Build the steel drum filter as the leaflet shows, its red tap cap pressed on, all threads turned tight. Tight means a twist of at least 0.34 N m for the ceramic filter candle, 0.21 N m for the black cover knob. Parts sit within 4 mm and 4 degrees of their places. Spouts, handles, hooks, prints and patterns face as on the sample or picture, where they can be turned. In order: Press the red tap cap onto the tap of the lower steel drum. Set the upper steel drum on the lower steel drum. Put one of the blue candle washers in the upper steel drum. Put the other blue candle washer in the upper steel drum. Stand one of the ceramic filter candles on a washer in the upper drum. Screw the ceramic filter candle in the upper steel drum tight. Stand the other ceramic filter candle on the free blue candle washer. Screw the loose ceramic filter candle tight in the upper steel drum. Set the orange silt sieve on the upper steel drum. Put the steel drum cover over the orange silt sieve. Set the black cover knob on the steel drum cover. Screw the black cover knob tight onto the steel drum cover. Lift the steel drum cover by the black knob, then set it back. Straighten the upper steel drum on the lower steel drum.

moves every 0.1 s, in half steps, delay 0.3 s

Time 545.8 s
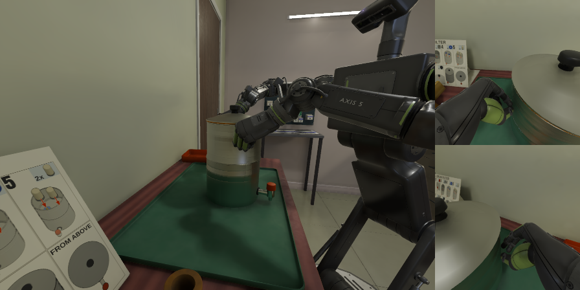C514 R507535446497583444400499503007t515537624i524559626m506557625r490540566l478539559e575483535 L518535389489582556598500519000t515461623i517447624m506457573r490460565l479461558e597511311

R498496490i500499500 L508498502500496500500i498496501
R498494492498494502500 L508498502500496500500
R500496492500494502500 L508498502502496500500t501501501i499500500
R502496494500496500500
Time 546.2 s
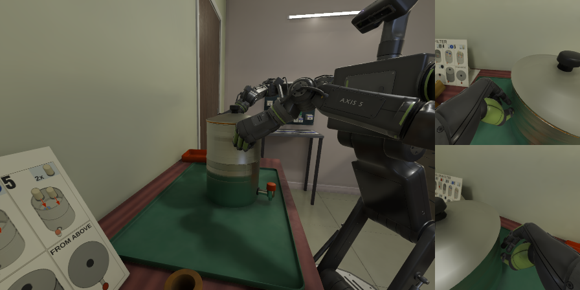C514 R506536445499583444400499501006t515537624i524558625m506557625r490540566l478539559e574482534 L518535389488582556598500521000t515463624i515440626m506457574r490460566l479461559e598511311

Li499502499
Lt501502501i499503499
Li499503499
Ri501502500 Lt502502501i500503499
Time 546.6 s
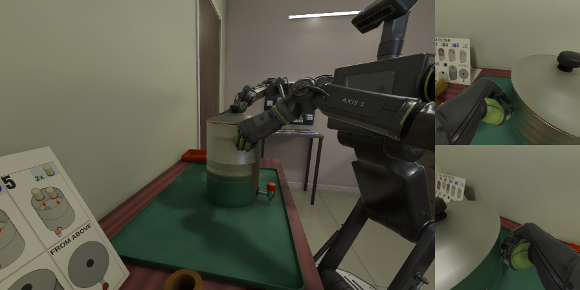C514 R505535445500583444400499498005t515537624i524556625m506557625r490540566l478539559e574482534 L519535389487582556597499523001t514463624i515438627m506457574r490460566l479461559e598511311

R502496494500498500500 L504498504500498500500t502501500i500504498
R502496494500496500500 L506498504
R500496494498494500500i500502501 L508498506500496502500
R498496494498494502500i500502501 L508498506500496502500
R498496494500494502500 L508498506502496500500t503500500
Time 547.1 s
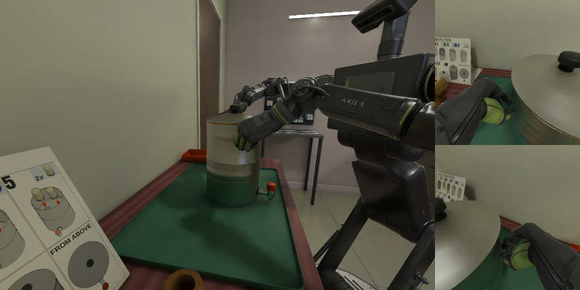C514 R505535445501583444400499497005t515537624i524556625m506557625r490540566l478539559e573482534 L519535389487582555597499525000t514464625i516442625m506457574r490460566l479461559e598511311

R500498494500494500500 L508498504
Ri501502501 Li499501500
L504498504500500500500
hold
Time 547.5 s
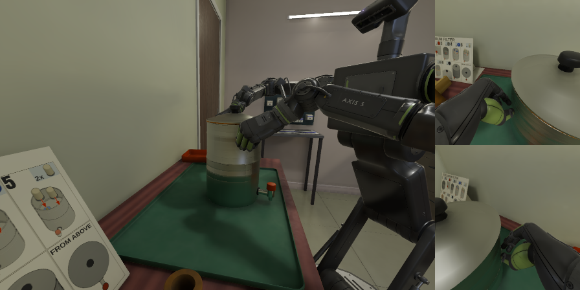C514 R504535444503583444400499493006t515537624i523557625m506557625r490540566l478539559e573482533 L520535390484582555596500528000t514464624i516443625m506457574r490460566l479461559e598512311

Lt503500500i499501500
hold
R502496494500498500500 L506498504502498500500
R500496494500494500500 L508496504502496500500i499500500
R498496492500492500500 L508496506500494500500
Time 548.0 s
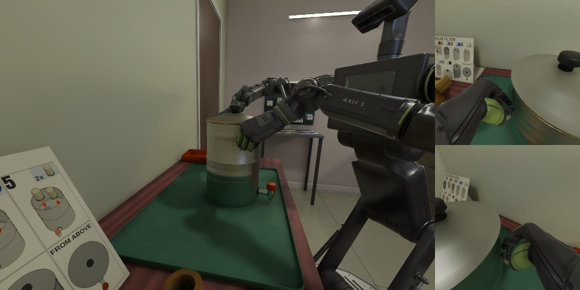C514 R504535444503583444400499493006t515537624i524557626m506557625r490540566l478539559e573482533 L520535390484582555596500528000t515464624i516443625m506457574r490460566l479461559e598512311

R496496492500492502500 L510496506500494502500t503500500
R496496492500492502500e488490488 L510496506502494502500
R498496492500494500500 L508496504502494500500
R502496494498496500500 L506496504
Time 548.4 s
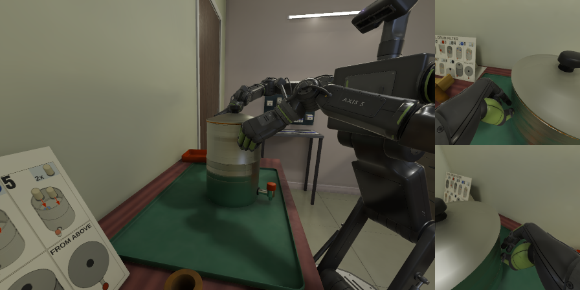C514 R503535444506583444401500489006t515537624i524557626m506557625r490540566l478539559e572481533 L521535390482582554595500532000t514464624i516443626m506457574r490460566l479461559e598513312

R504496494 Li499500500
hold
Lt504500500
Lt504500501
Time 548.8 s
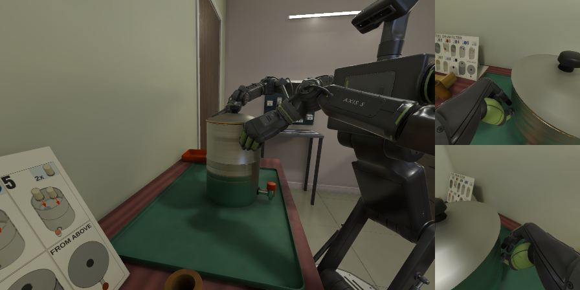C514 R502535444507583444401499486006t515537624i524558626m506557625r490540566l478539559e571480532 L522535390481582554594499535000t515464624i516443626m506457574r490460566l479461559e597513312

R504496496i501501500 L504498500
R502496500 L504498498
R500496504 L506498494
R498496510 L508496488t503501500i500500499
R495492520504498502500i499499500 L509494480498500500500t501501500i500500499
R493486530510496504500t500494500i499505500m500506500 L513490472494502498500t498505499i500495500e511480480
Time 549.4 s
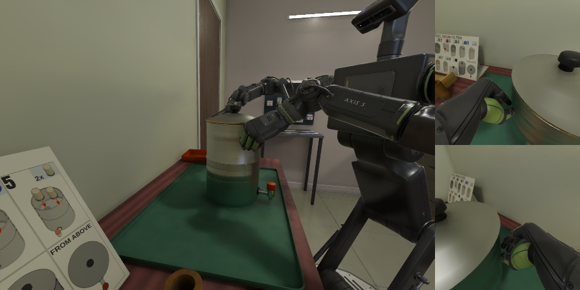C514 R502535444508582444401499485006t515537624i524559626m506557625r490540566l478539559e571480532 L522535390481582554594499534000t516463625i516443626m506457574r490460566l479461559e598513312

R497472538516492506500t500482500i499517500m500518500 L519482456488506498500t497517500i499483501
R505458542524488507500t500474500i500525500m500523500 L524474439484508496500t497526500i499473501
R523444527530484509500m500520500 L534468429482508496500i499478500
R540438507532484509500 L540464429480508497500
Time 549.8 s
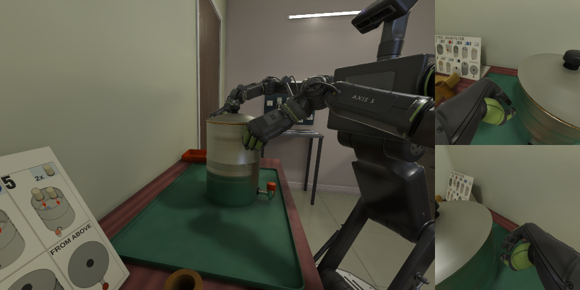C514 R500534449508585448401499483012t515534624i524561626m506561625r490540566l478539559e573480533 L524533385482584552594500533003t517466625i516441625m506457574r490460566l479461559e600512309

R548436499532484509500 L542462429480508495500
R548444497530486509500 L542460431480508495500
R536458497522488507500 L542460431480508495500
R522472497514492504500e498480496 L542462431480508495500e545460469
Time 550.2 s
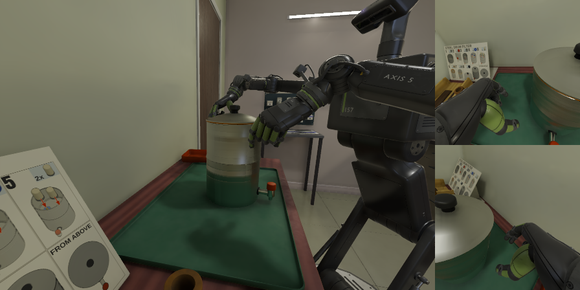C514 R505522455506595469404497472058t515510624i524584626m506583625r490540566l478539559e576478535 L531527370487591540596502528039t515490625i515416625m506457574r490460566l479461559e607504300

R510486500 L540464435480508495500
L538466439482508496500
L531474455486506496500
R502498498500500500500 L519484472492504496500
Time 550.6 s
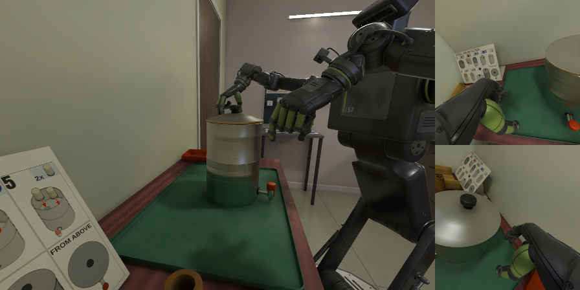C514 R511514455503599483406497465059t515509624i524584626m506584625r490540566l478539559e577474535 L540519355493596527598502522040t515491625i515416625m506457574r490460566l479461559e617496293

L510492488496502498500
R502498500
L502498500
hold
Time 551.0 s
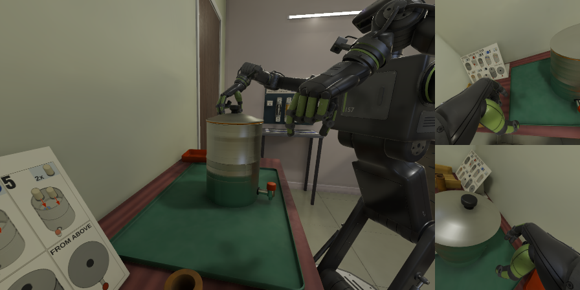C514 R512514455504599483406498465059t515509624i524584626m506584625r490540566l478539559e577474535 L546515346496598518598501518040t515491625i515416625m506457574r490460566l479461559e624491290

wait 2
R504496510t500490500i500510500m500510500
R505494526
R505490548
R508486564m500503500
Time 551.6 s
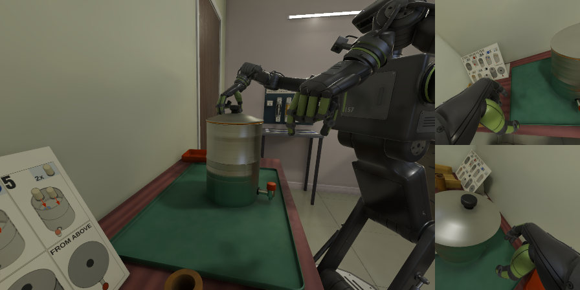C514 R512514455504599483406498465059t515509624i524584626m506584625r490540566l478539559e577474535 L546515346496598518598501518040t515491625i515416625m506457574r490460566l479461559e624491290

R508484572
R508486572
R507490552
R505492532
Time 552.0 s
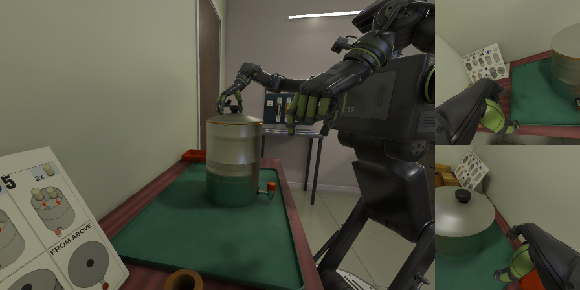C514 R512513465504598483406498465079t515500624i524594626m506594625r490540566l478539559e583478539 L546515346496598518598501518040t515491625i515416625m506457574r490460566l479461559e624491290

R502494514
hold
hold
hold
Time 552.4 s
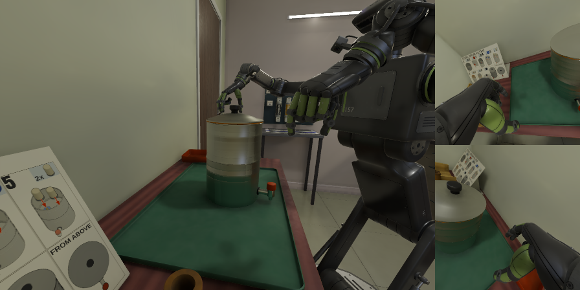C514 R513511477504598483406498465079t515499624i524594626m506594625r490540566l478539559e590483543 L546515346496598518598501518040t515491625i515416625m506457574r490460566l479461559e624491290

R504498500
hold
hold
hold
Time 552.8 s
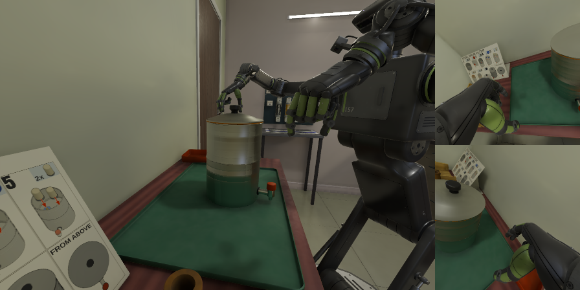C514 R513511477504598483406498465079t515499624i524594626m506594625r490540566l478539559e590483543 L546515346496598518598501518040t515491625i515416625m506457574r490460566l479461559e624491290

hold
hold
hold
hold
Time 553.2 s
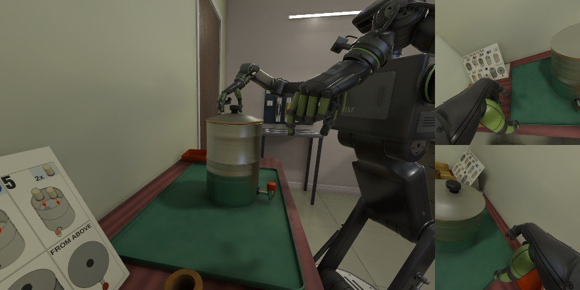C514 R513511477504598483406498465079t515499624i524594626m506594625r490540566l478539559e590483543 L546515346496598518598501518040t515491625i515416625m506457574r490460566l479461559e624491290

done
